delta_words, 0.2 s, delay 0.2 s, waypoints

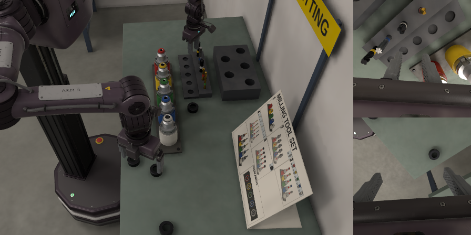R -109 863 537, -1 100 0, 90 1 -44, 110. L 68 1007 1224, 0 100 0, -61 0 -79, 35. Base. Camera 1174, -1 78 63, 100 1 0

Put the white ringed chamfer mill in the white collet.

R right 0 tipaway 0 L right 44 down 6 near 2 ccw 12 B500500500
